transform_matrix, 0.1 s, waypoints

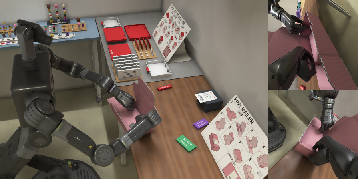R 494 -115 839, 2 3 -100, -16 99 3, 2, tips 15 31 124, 18 50 122, 7 46 60, -10 43 56, -22 42 51. L 482 81 830, 49 24 -84, -44 90 0, 0, tips 16 -37 107, 19 -51 108, 6 -45 62, -10 -43 56, -22 -42 51. Base. Camera 180 -1197 2088, 19 74 -65, 97 -24 1
right matrix: -0.986 -0.164 0.015 0.494 -0.164 0.986 0.029 -0.115 -0.020 0.026 -0.999 0.839; gripper: 0.002; thumb: 0.015 0.031 0.124; index: 0.018 0.050 0.122; middle: 0.007 0.046 0.060; ring: -0.010 0.043 0.056; little: -0.022 0.042 0.051
left matrix: -0.754 -0.440 0.487 0.482 -0.368 0.898 0.241 0.081 -0.544 0.003 -0.839 0.830; gripper: 0.000; thumb: 0.016 -0.037 0.107; index: 0.019 -0.051 0.108; middle: 0.006 -0.045 0.062; ring: -0.010 -0.043 0.056; little: -0.022 -0.042 0.051
base: 0.000 0.000 0.000

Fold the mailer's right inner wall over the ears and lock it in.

right matrix: -0.987 -0.158 -0.013 0.491 -0.158 0.986 0.044 -0.121 0.005 0.046 -0.999 0.840; gripper: 0.000; thumb: 0.016 0.034 0.124; index: 0.019 0.049 0.121; middle: 0.007 0.046 0.062; ring: -0.010 0.043 0.057; little: -0.022 0.042 0.052
left matrix: -0.757 -0.439 0.483 0.485 -0.363 0.898 0.248 0.081 -0.543 0.012 -0.840 0.827; thumb: 0.020 -0.056 0.094; index: 0.023 -0.035 0.095; middle: 0.006 -0.045 0.063; little: -0.021 -0.041 0.051
